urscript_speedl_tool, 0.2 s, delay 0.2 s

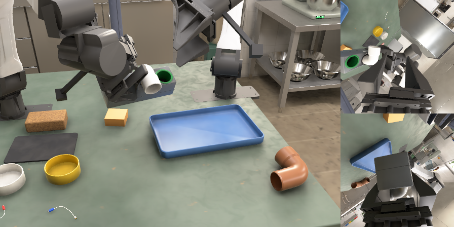R -95 344 662, 58 56 59, -39 -45 80, 50. L 19 236 594, -77 42 -49, -12 -83 -54, 51. Camera 478, 0 53 85, 100 0 0

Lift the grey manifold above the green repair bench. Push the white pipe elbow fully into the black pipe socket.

speedl(in_tool([-0.088, -0.082, 0.173, 0.42, 0.11, -0.45]), a=5) # right
rq_move(121) # right
speedl(in_tool([0.095, 0.101, -0.136, -0.13, 0.50, -0.14]), a=5) # left
rq_move(83) # left
